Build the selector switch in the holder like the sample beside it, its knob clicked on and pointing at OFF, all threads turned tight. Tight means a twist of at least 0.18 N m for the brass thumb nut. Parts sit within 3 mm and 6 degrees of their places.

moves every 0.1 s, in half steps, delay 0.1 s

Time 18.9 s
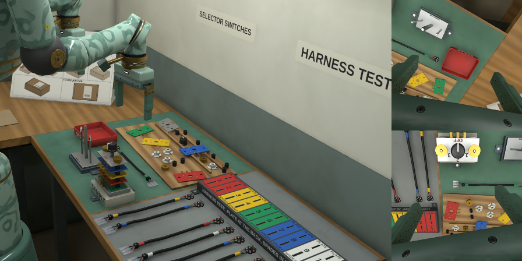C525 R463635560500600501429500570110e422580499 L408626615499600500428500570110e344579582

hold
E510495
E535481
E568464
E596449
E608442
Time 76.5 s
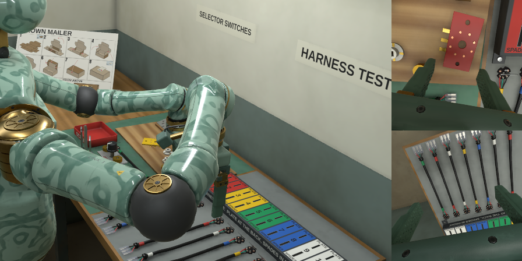C525 R509641463500600501452500588110e491601394 L498685578509599504536500407064e424643593

L499500498e500462526
Le502450529
L497498499e503448527
Le503448524
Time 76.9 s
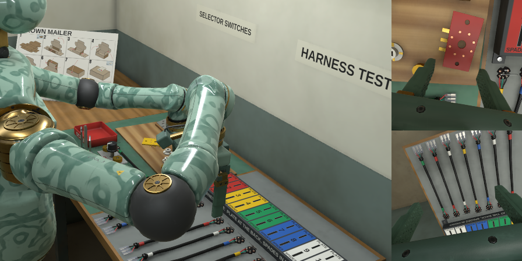C525 R509641463501600501452500588110e491601394 L498685578510599505536501407064e424634599

L497500499e506448520
L498500501e507454515
Le504474507
hold
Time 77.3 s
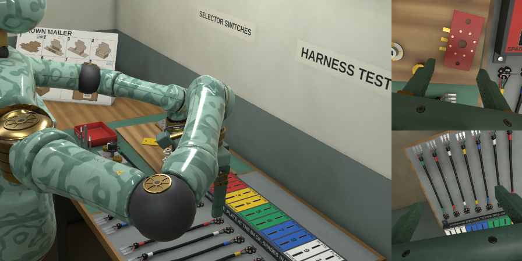C525 R509641463500600501452500588110e491601394 L498685578510599504536501407064e425625602

hold
L501518497498500501500
L501538494
L501546494
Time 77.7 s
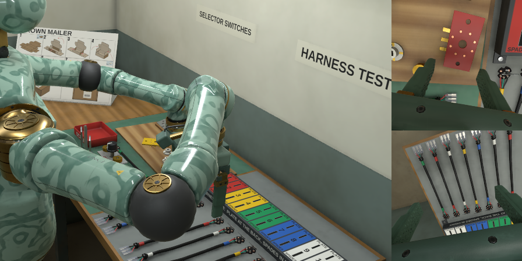C525 R509641463501600501452500588110e491601394 L498687578509599504536500407064e425627601

L501538497
L500524500
hold
hold
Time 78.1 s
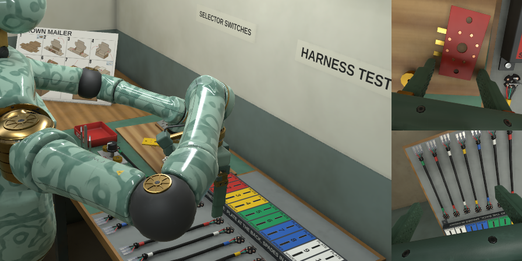C525 R509641463501600501452500588110e491601394 L498694577509600504536500407064e425630599

hold
L499498498500500500474
hold
hold
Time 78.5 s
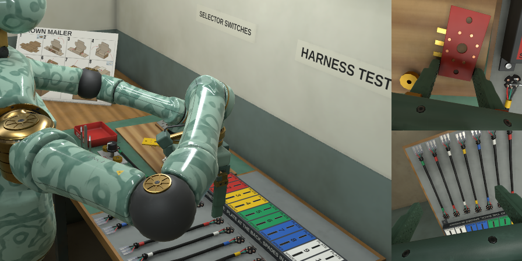C525 R509641463501600501452500588110e491601394 L498694577509600504536500407049e425630599

hold
L498486501
L496462500500498500500
L477444505500484500500
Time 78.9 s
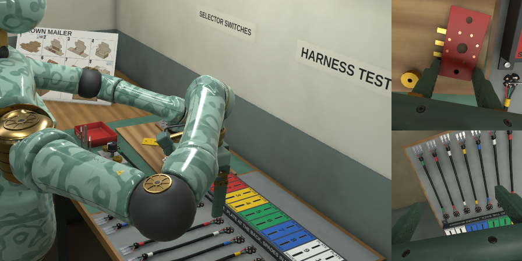C525 R509641463500600501452500588110e491601394 L498691577509599504536500407049e425629600

L447438510500462500500
L423442516498444501500
L409448517499434503500
L405454518499430503500
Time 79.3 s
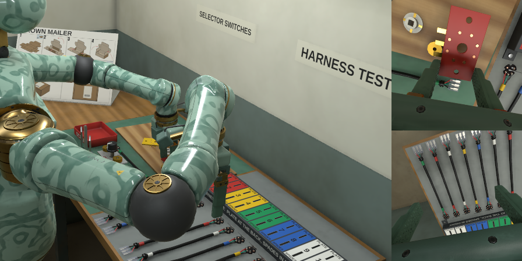C525 R509641463500600501452500588110e491601394 L484679580508599506566499425049e416620610

L404454516499428503500
L405454518499426503500
L405454518500426504500
L404454516500426504500
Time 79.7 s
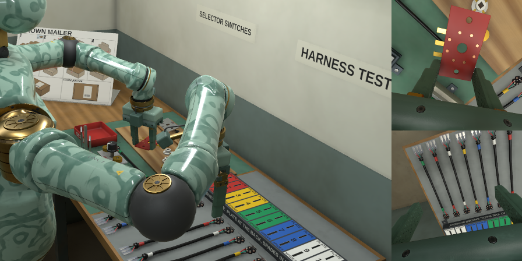C525 R509641463500600501452500588110e491601394 L465669583504599509595499468049e404610619

L404454516501426502500
L404456516501426502500
L401462516499428503500
L399472517499430503500
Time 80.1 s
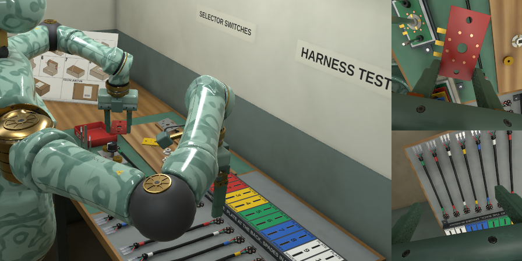C525 R509641463500600501452500588110e491601394 L448661586499599510599499513049e392602623

L399482517501434502500
L416496513501450502500
L443512508499472503500
L472516504499488503500
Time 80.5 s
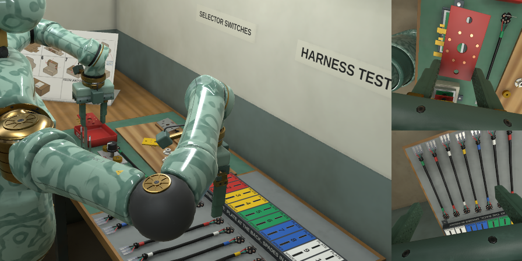C525 R508641463501600501452500588110e491601394 L428659589495600509585500552049e372599626

L489510502
hold
hold
L500506496
L503514493
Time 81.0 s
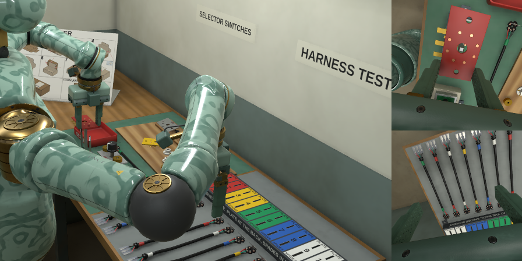C525 R509641463501600501452500588110e491601394 L427661589494599508584501554049e372600626

L503522493499500498500
L501526497
L500526500
L500524500
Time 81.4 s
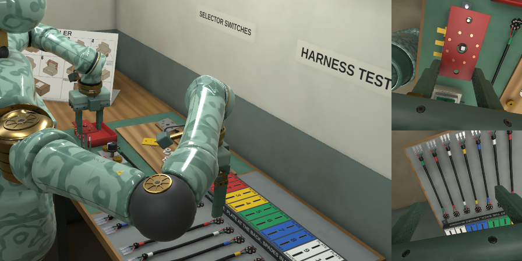C525 R509641463501600501452500588110e491601394 L427666589495600508584500554049e372602626

L499522498
L499520498
L499520498
L497520499
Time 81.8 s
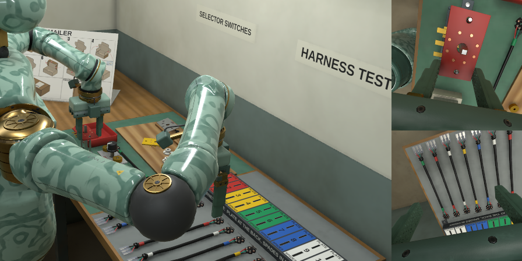C525 R509641463501600501452500588110e491601394 L428670588495600508584500554049e373605626

L497512499
hold
hold
L497500499
L498494501
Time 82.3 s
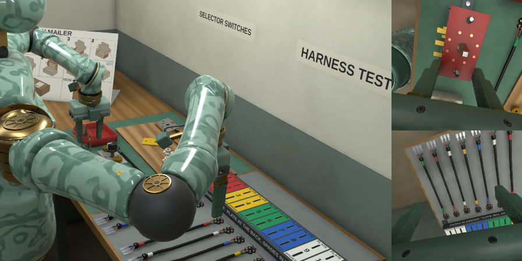C525 R509641463501600501452500588110e491601394 L428672589495600508584500554049e373605626

L498492501
L501492502
L500498500
L500502500
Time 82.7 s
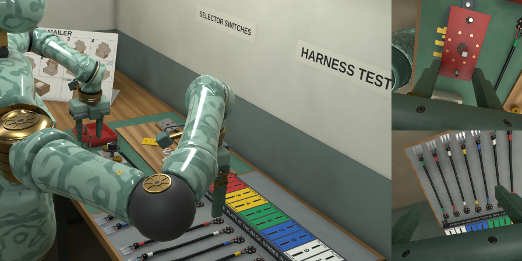C525 R508641463501600501452500588110e491601394 L428671589495600508584500554049e373605626

L500508500
L500510500
hold
L499502498
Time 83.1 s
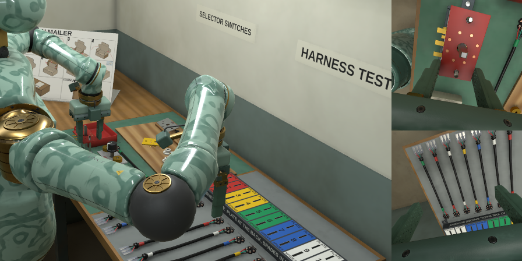C525 R509641463501600501452500588110e491601394 L428672589494600508584500554049e373605626

hold
hold
hold
L500518500
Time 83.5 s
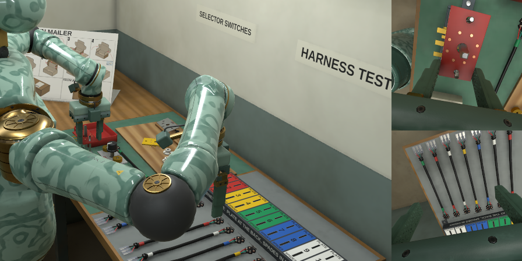C525 R509641463501600501452500588110e491601394 L428673589495600508584500554049e373605626

L500536500
L500548500
L500548500
L498542501
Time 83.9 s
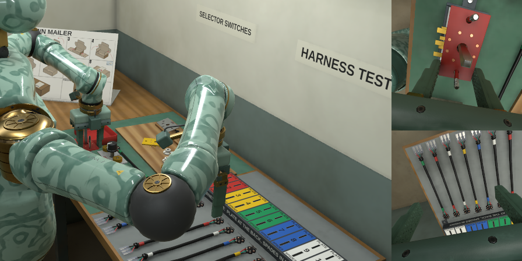C525 R509641463501600501452500588110e491601394 L428682589494600508584500554049e375610626

L497532499499500498500
L499518498
hold
hold
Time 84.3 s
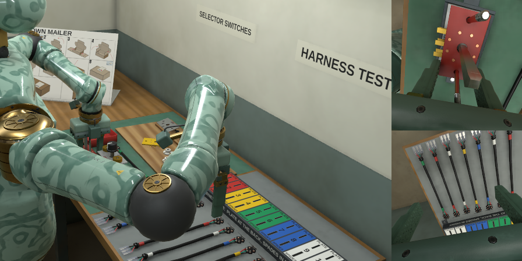C525 R509641463501600501452500588110e491601394 L428686589495600508584500554049e375612626

L500500500500500500511
hold
hold
hold
L500494500
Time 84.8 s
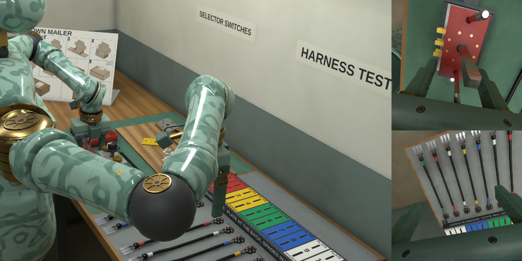C525 R509641463501600501452500588110e491601394 L428686589495600508584500554060e375612626

L500472500
L498446501
L498418501e489454502
L501404502500502500500
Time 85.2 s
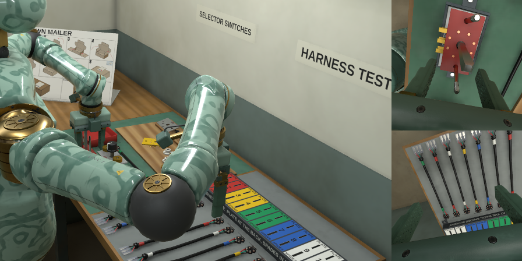C525 R509641463501600501452500588110e491601394 L428676589495600508584500554060e373607626

L519408500501508502500
L542426502505516504500
L570466503509530506500
L594504502511542507500
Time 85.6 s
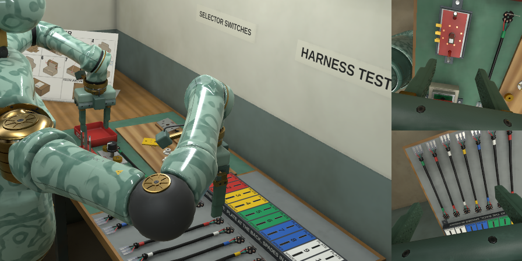C525 R508641463501600501452500588110e491601394 L436661589494599512590500543060e381599625

L605524502512548504500
L606526503514552503500
L606526503514552500500
L608526502515552498500
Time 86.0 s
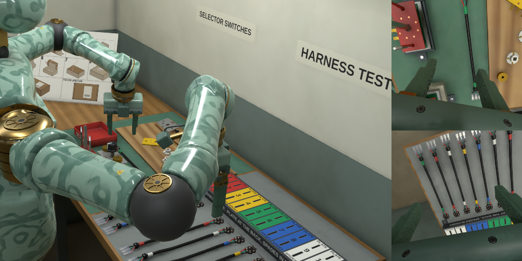C525 R509641463501600501452500588110e491601394 L458666590497597522600501509060e402602620

L610526501517552496500
L610526501516554495500
L610526501516554495500
L612526500515554493500
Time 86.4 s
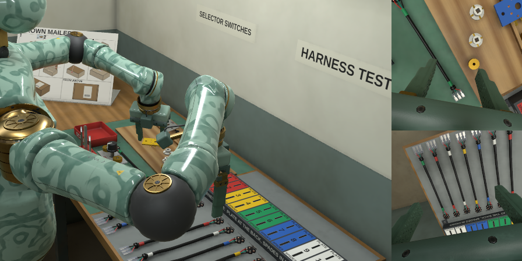C525 R509641463501600501452500588110e491601394 L480672591508594532596501472060e416610612

L613526499514552491500
L613526499512552490500
L610524499513554487500
L610524499512554485500
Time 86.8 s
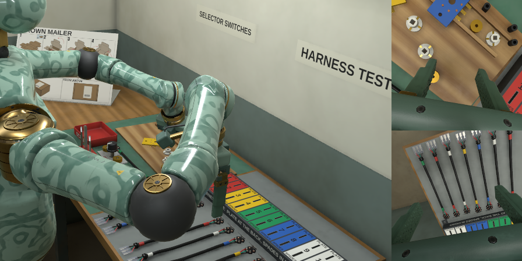C525 R509641463501600501452500588110e491601394 L504677590525591534579501439060e425619603

L612524497510552486500
L609524497510546486500
L592520496507534489500
L568514499505520492500
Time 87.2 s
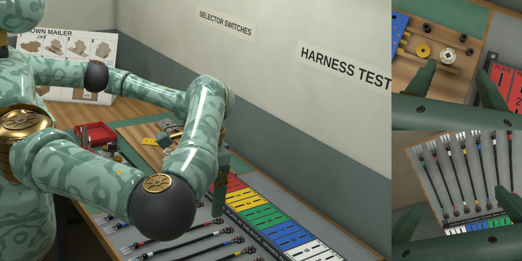C525 R509641463501600501452500588110e491601394 L525682590542586529556500417060e433624592

L536508501501510494500
L513504501
hold
hold
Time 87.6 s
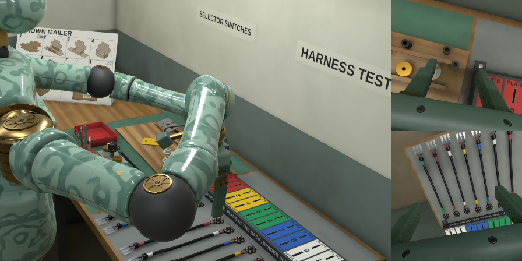C525 R509641463501600501452500588110e491601394 L530683590544585527553500415060e436625588

L504510502502500499468
L510520505
L513526506
L513524506
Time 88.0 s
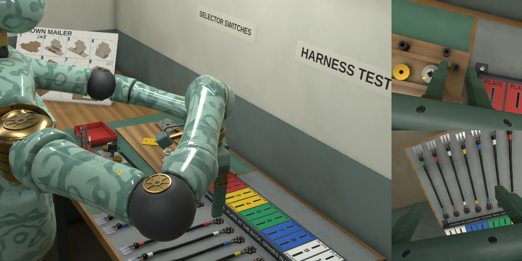C525 R509641463501600501452500588110e491601394 L532687591545585528553500415028e437627585

L509524506
L506520506
L504512502
hold
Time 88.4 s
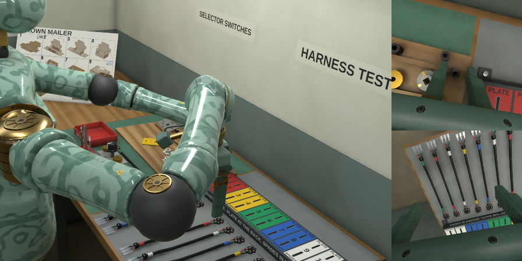C525 R509641463501600501452500588110e491601394 L534691592545585528553500415028e439628581

hold
hold
L498498501500500500481
hold
hold
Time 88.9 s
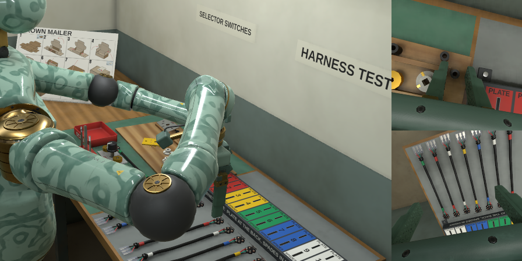C525 R509641463501600501452500588110e491601394 L534691592545585528552500415012e439628581

hold
L497486499500500500496
L493462500500498500500
L471444499500488500500e482470550
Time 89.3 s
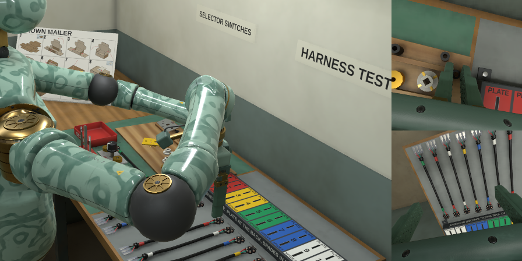C525 R509641463500600501452500588110e491601394 L533688592545585528553500415012e438627583

L436444500500472500500e468468570
L405454503500456500500
L393462504500446500500
L391466503499442503500
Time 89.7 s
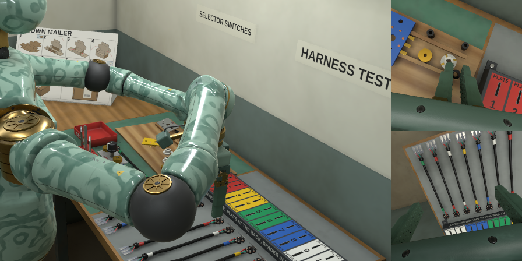C525 R509641463500600501452500588110e491601394 L517677592537584539574499433012e430622597

L388466503499440503500
L388466503499440503500
L387466501499440503500
L387466501499438503500e485442521
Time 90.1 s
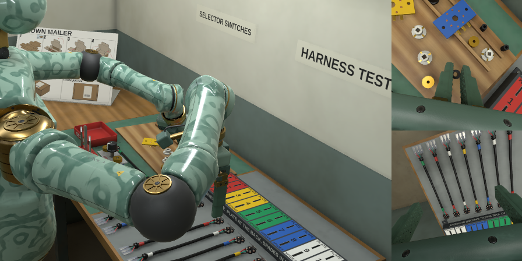C525 R509641463500600501452500588110e491601394 L494670592518585550595499468012e424616605

L387466501501438502500
L386466499500438504500
L386466496500438504500
L386466496499438503500
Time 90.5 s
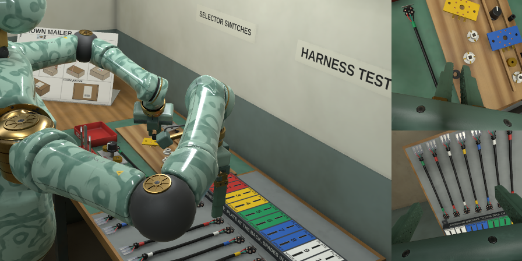C525 R509641463500600501452500588110e491601394 L471663592495585553599499511012e420601609

L386466496499440503500
L385466495499440503500
L384470493499438503500
L386476492499440503500
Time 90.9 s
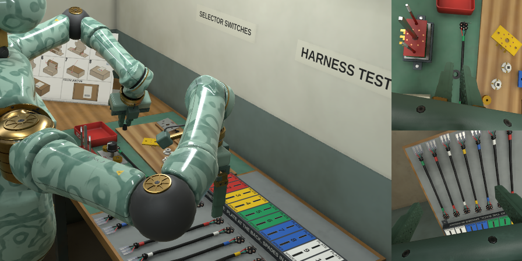C525 R509641463500600501452500588110e491601394 L448657591474585546586499551012e412586612

L389484493499446503500e443468522
L406496493499460503500e451484519
L435512494499478503500e467498516
L466516495499490503500e488506508
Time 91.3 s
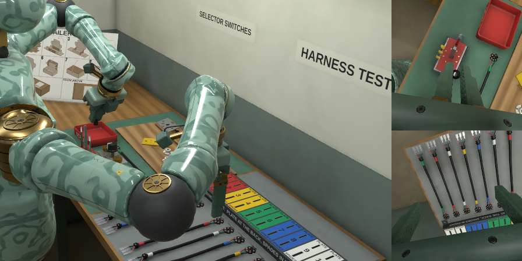C525 R508641463500600501452500588110e491601394 L429656589462585536569500572012e402581616

L487510499e496508505
L497502499500498500500
hold
hold
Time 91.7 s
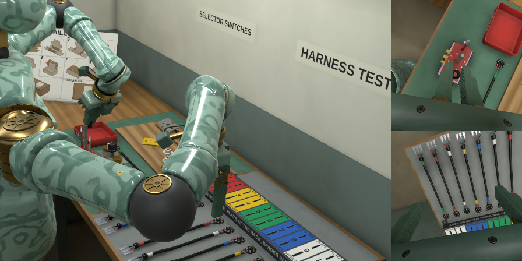C525 R509641463501600501452500588110e491601394 L427657589461585535567500574012e402582616

L497510499
L494522499
L494532499499500498500
L499532498
